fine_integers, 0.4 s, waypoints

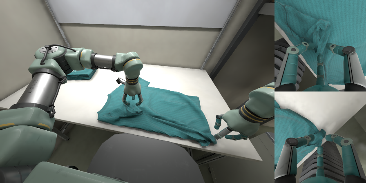R 339 -326 78, 0 0 -100, -99 -15 0, 35, tips 0 -27 146, 22 13 146, -22 12 146. L 437 103 87, 0 1 -100, 99 16 0, 37, tips 0 27 146, 23 -13 145, -23 -13 146. Base. Camera 106 14 503, 70 14 -70, 19 -98 0
33880,-32645,7792,23853,-20437,-45,3540,0,-2680,14595,2182,1257,14569,-2182,1244,14588,43665,10284,8711,-20362,-23839,-31,3702,0,2678,14577,2312,-1334,14543,-2259,-1298,14572,0,0,0

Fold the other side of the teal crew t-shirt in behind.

33467,-33164,5016,25877,-17852,-46,4009,0,-2820,14666,2399,1399,14672,-2469,1385,14691,42394,6192,5924,-17846,-25814,43,4030,0,2808,14662,2421,-1382,14630,-2464,-1441,14647,-2,3,-1
